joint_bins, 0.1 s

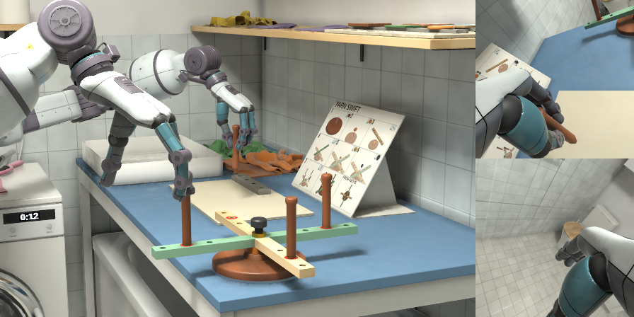R joints 135 84 -66 104 72 -96 43, 640 -609 292, 1 0 -100, 87 -49 0, 119, tips 21 -14 152, 30 130 154, 6 130 155. L joints 129 70 -75 100 93 -70 1, 762 387 180, 0 1 -100, -87 50 0, 8, tips 21 -45 153, 33 -75 154, 9 -71 153. Torso joints 290. Camera 795 -1773 547, -1 98 -19, 100 1 -1

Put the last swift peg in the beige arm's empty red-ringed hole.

128 128 128 128 128 128 128 255 128 128 128 128 128 128 128 128 128 128 123 129 133 124 127 138 0 129 127 127 128 129 128 128 128 128 128
